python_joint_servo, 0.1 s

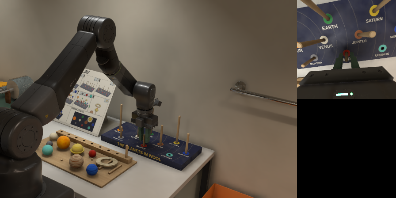R joints -2 64 64 -1 47 8, 701 -43 61, 9 -1 -100, -9 -100 0, 22. Torso joints 534. Base. Camera -483 -713 731, 82 46 -34, 51 -86 7
arm.servo_j([-0.038, 1.119, 1.118, -0.018, 0.816, 0.141])
arm.gripper.move(0.022)
torso.move(0.534)
base.move(0.000, 0.000, 0.000)

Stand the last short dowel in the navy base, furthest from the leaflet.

arm.servo_j([-0.038, 1.087, 1.122, -0.017, 0.845, 0.140])
